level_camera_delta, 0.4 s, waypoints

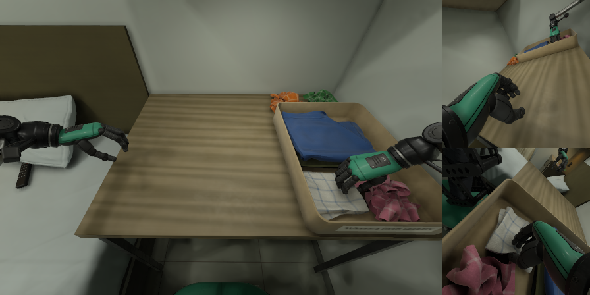R 384 460 254, 6 100 -1, -100 6 4, 18, tips 16 29 125, 21 62 125, 4 61 125, -13 62 122, -27 62 109. L -311 394 341, 48 88 2, -75 42 -52, 31, tips 15 -23 124, 21 -70 125, 4 -70 125, -13 -71 122, -27 -72 109. Base. Head 0 39. Camera 1274, 0 74 68, 100 0 0

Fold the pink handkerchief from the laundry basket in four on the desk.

R511483500500500500507t499497500i500506500m500507500r500507500l500508500 L500500500500500500501t500500500i500500500m500499500r500500500l500500500 B500500500
